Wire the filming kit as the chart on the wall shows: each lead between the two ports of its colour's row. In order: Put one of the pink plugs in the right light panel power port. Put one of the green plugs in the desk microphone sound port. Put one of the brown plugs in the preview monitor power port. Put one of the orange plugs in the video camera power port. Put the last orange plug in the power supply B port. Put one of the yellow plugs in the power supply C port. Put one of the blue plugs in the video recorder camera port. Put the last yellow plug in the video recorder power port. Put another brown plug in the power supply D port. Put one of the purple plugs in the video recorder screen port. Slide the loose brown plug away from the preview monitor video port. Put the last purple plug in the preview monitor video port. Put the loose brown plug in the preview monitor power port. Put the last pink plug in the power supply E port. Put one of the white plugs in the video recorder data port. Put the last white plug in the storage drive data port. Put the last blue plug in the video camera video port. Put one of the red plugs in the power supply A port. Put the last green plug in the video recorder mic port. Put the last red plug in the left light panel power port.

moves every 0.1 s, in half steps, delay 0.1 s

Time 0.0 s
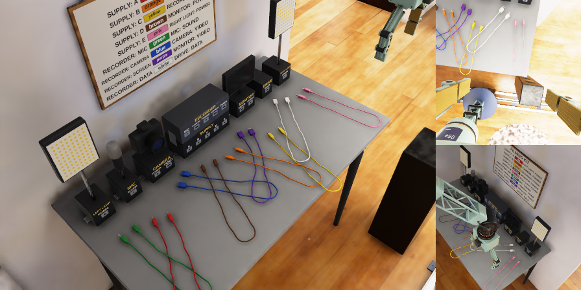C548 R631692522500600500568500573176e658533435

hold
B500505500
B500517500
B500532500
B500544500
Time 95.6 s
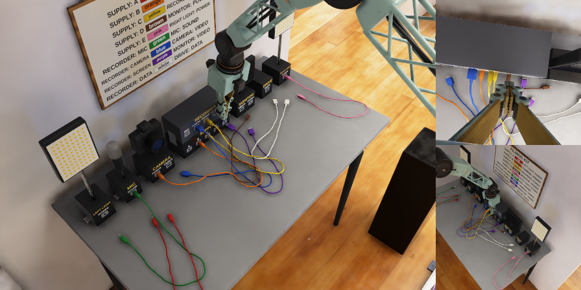C548 R493757518487598511568501573000e564594445

hold
R495500506
R488500511
R488502511
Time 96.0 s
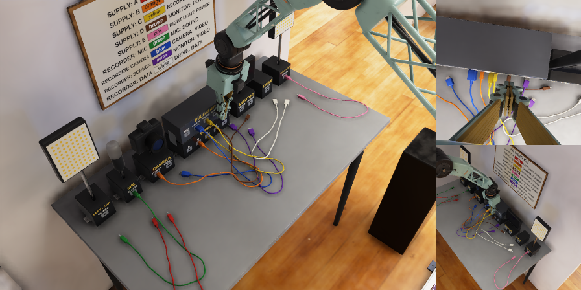C548 R492757518487598512568501573000e564594445

R492500509
hold
R500500500
R504500495
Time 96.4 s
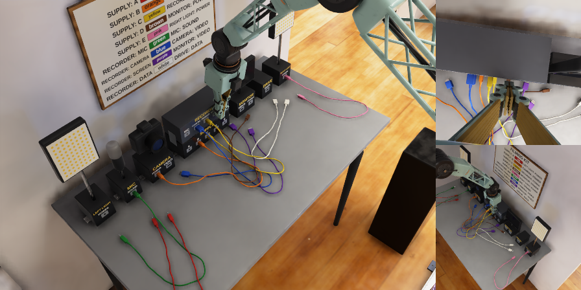C548 R491757520487599511568501573000e563596446

R506500492
R508500494
R504500495
R503500497
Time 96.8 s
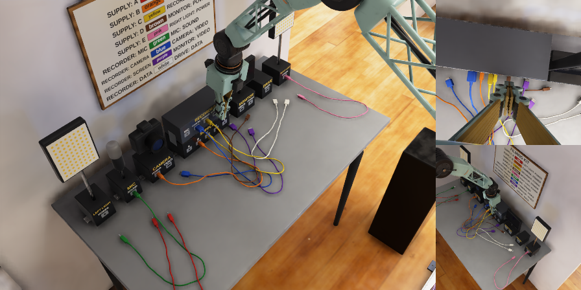C548 R492757519487598512568501573000e564595446

hold
hold
hold
R512510502500502500536
R526520506500504500500
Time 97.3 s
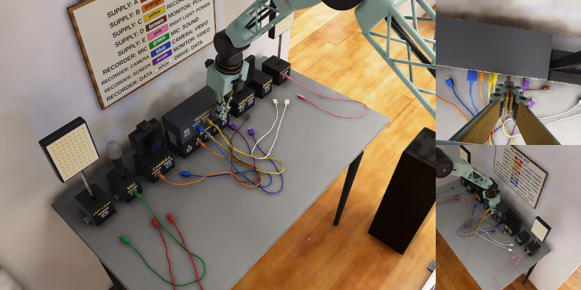C548 R492757518487598512568501573000e564595445

R534538521500510500500
R534550537500514500500
R532554543500514500500
R532548540500514500500
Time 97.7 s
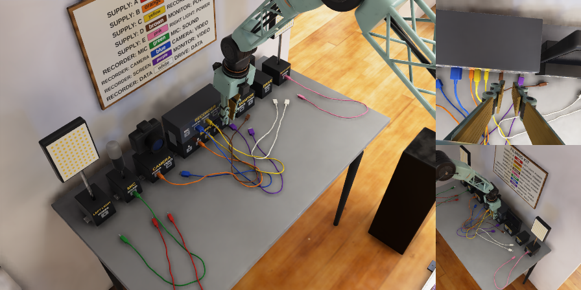C548 R499765523488599512573501568028e565599450

R527536530503512500500
R516526521503506500500
R508510509
R502502504
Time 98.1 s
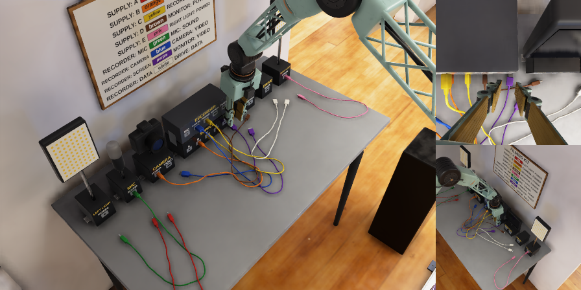C548 R504773530489599513579501562036e567605456

hold
hold
R497522503500502500500
R496542505
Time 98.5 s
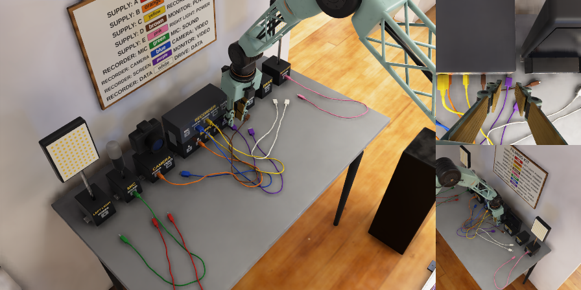C548 R504774530489598514579500562036e567605456

R495550506
R495540503
R496522502
hold
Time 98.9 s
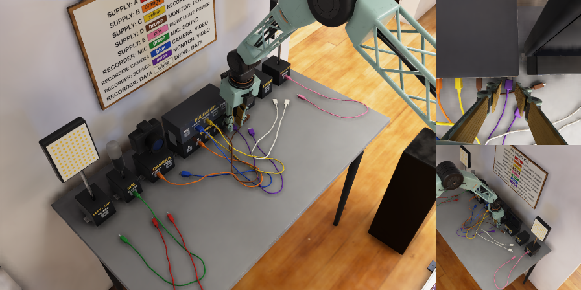C548 R503783531489599513579501561036e564613459

hold
R500500500500500500464
hold
hold
